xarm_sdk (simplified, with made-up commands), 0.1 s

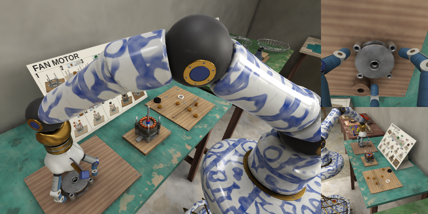R 424 436 30, 0 0 -100, 30 95 0, 100, tips 0 -58 146, 50 29 147, -50 29 147. Base. Camera 65 449 542, 58 -54 -62, -63 -77 8
arm.set_servo_cartesian([423.8, 435.9, 30.1, 180.0, 0.1, 162.5])
arm.set_gripper_position(595)
arm.move_thumb(0.0, -57.9, 146.1)
arm.move_index(50.0, 28.9, 146.7)
arm.move_middle(-49.8, 29.1, 146.6)
base.move(0.0, 0.0, 0.0)

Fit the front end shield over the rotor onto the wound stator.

arm.set_servo_cartesian([423.9, 435.9, 25.8, 179.9, 0.2, 162.6])
arm.set_gripper_position(598)
arm.move_index(50.2, 28.6, 146.6)
arm.move_middle(-49.7, 29.0, 146.4)
base.move(-0.1, 0.0, 0.0)
